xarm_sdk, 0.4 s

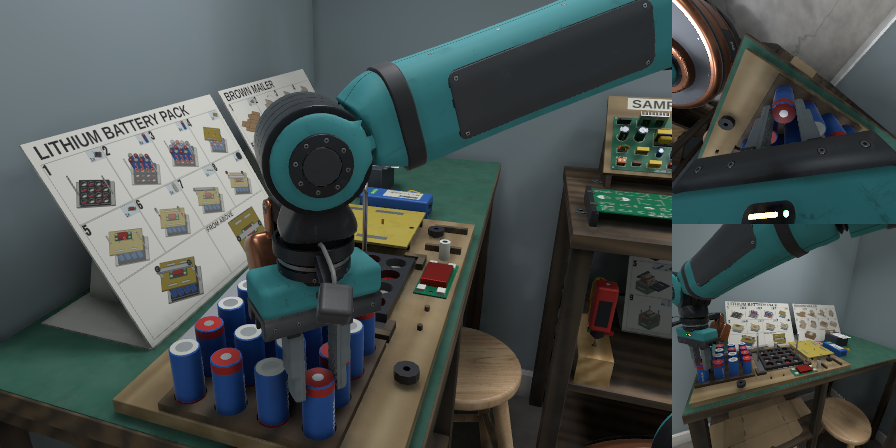R 491 353 888, 0 0 -100, 61 79 0, 31. Camera 289 711 1217, 42 -83 -38, -90 -45 -1
arm.set_servo_cartesian([490.9, 353.0, 887.9, -179.8, 0.2, 142.3])
arm.set_gripper_position(239)

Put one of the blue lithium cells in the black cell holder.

arm.set_servo_cartesian([490.6, 352.2, 911.6, -179.9, 0.2, 142.3])
arm.set_gripper_position(185)
